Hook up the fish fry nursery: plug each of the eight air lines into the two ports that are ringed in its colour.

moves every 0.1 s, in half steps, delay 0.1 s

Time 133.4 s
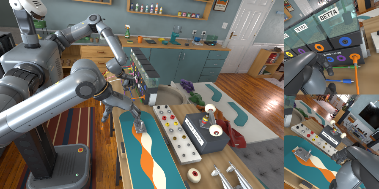C534 R490598353500600500598500521096t517487622i529606623m506607625r482607621e398592309 L494640465509599491431500427007t517470608i525437609m506456575r487460567e430551515

L529556530504518505500
L524548524502510503500
L515530516501506502500
L506516508
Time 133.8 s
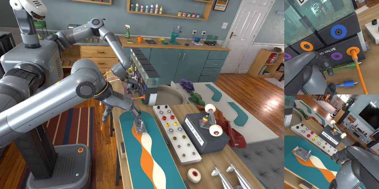C534 R490599353500600500598500521096t517487622i529606623m506607625r482607621e398592309 L500650470504600493422499437007t517470608i525437609m506456575r487460567e431557518

hold
hold
hold
L501516492499500498500
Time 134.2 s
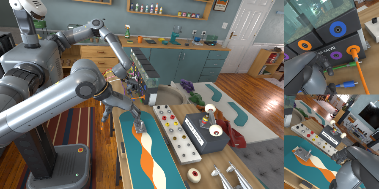C534 R490599353500600500598500521096t517487622i529606623m506607625r482607621e398592309 L500651471504600493422499437007t517470608i525437609m506456575r487460567e431558519

L502532483
L500536484
L500530490
L501524494
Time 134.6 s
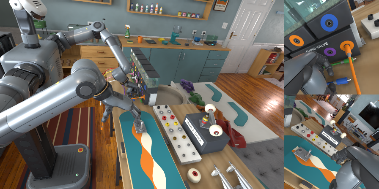C534 R490599353500600500598500521096t517487622i529606623m506607625r482607621e398592309 L500656468505600493422499437007t517470608i525437609m506456575r487460567e434561516

L500520497
L500514500
L500508500
hold
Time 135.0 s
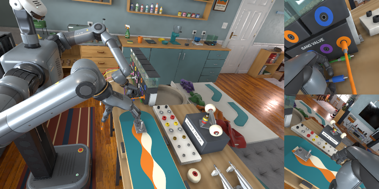C534 R490598353500600500598500521096t517487622i529606623m506607625r482607621e398592309 L500659468505600493422499437007t517470607i525437609m506456575r487460567e435563515

hold
hold
L500506503
L500508503
L498512501
Li500499500
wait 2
Lt500496501i500504500
hold
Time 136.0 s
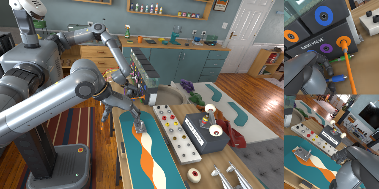C534 R490598353500600500598500521096t517487622i529606623m506607625r482607621e398592309 L500660468505600493422500437007t517470607i525437609m506456575r487460567e435563515

Li500504501
Li500504500
Li500505500
Lt500498500i500505500
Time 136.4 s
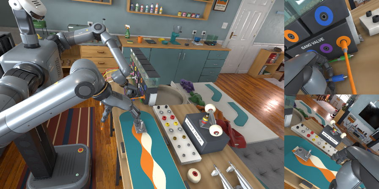C534 R490598353500600500598500521096t517487622i529606623m506607625r482607621e398592309 L500660468505600493422500437002t518467607i525441609m506456575r487460567e435563515

Lt500497500i500499500
Lt500498499i500502498m500500499r500500499
Lt501494497i500506496m500500497r500500497
Lt501491496i499510495
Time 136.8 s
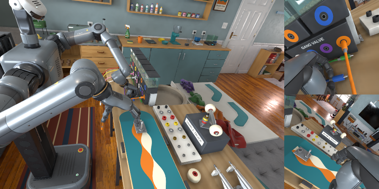C534 R490598353500600500598500521096t517487622i529606623m506607625r482607621e398592309 L500660468505600493422499437000t518465606i525444608m506456575r487460567e435563515

L501500502t501491497m500500497r500500497
L498486501i499509496m500500497r500500497
L494466499t501491497m500500497r500500497
L490446497t501494498i499507497m500500497r500500497
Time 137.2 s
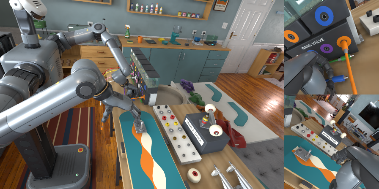C534 R490599353500600500598500521096t517487622i529606623m506607625r482607621e398592309 L500659468505600493422499437000t517464606i525447608m506456571r487460563e435562515

L489442499t501496499i499504498m500500497r500500497
L490454497m500500497e481464508
L493472498m500500497r500499498
L497490500m500500497r500499498
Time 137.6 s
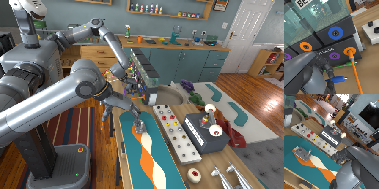C534 R490598353500600500598500521096t517487622i529606623m506607625r482607621e398592309 L498648468505600493422500437000t516464607i525447608m506456568r487460559e431556518

hold
hold
Lm500499499r500499499
L494476499492498499500
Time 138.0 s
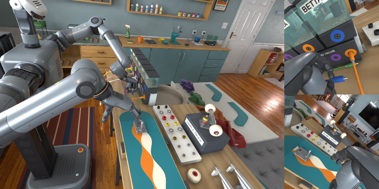C534 R490599353500600500598500521096t517487622i529606623m506607625r482607621e398592309 L498646467505600493422499437000t516464607i525447608m506456564r487459557e430554518

L488426497478494497500
L479392496469492496500t502495498i500505497r500499500
L475382497466492496500
L475382497468490498500t502494498i500506497
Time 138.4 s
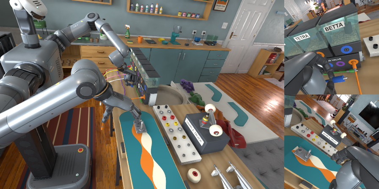C534 R490599353500600500598500521096t517487622i529606623m506607625r482607621e398592309 L496632466507598479424492435000t516464607i525447608m506455564r486458556e423550526

L478384495468490498500t502492497i499507496e438474544
L481384495468490498500t502491496i499508495e442478536
L481384495470488498500t502490496i499510495e448482528
L479384496475486497500t502489495i499511493e455482520
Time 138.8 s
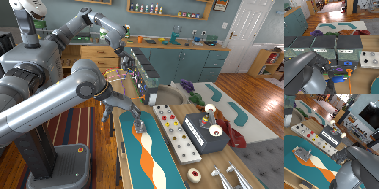C534 R490599353500600500598500521096t517487622i529606623m506607625r482607621e398592309 L491602464513588455430476433000t516464607i525447608m506455564r486457557e410545536

L479384496476486496500t503489495e460482514
L481384495476486496500e465482507
L481384495478486497500e470480501
L481384495479484496500e476478496
